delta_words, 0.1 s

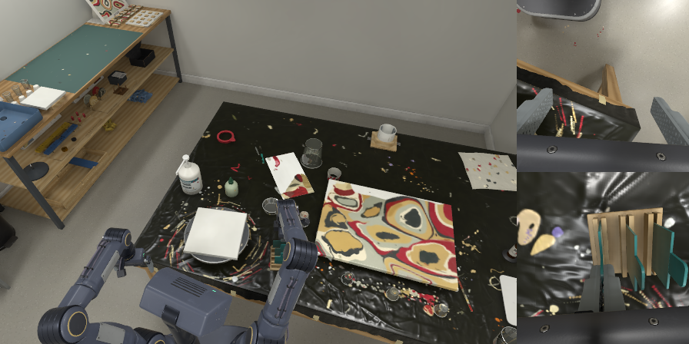R 102 1325 817, 0 100 0, -4 0 -100, 2. L -474 1218 615, 0 100 0, -100 0 -5, 110. Base. Camera 1441, 0 74 68, 100 1 0

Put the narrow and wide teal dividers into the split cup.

R up 24 close 2 L right 0
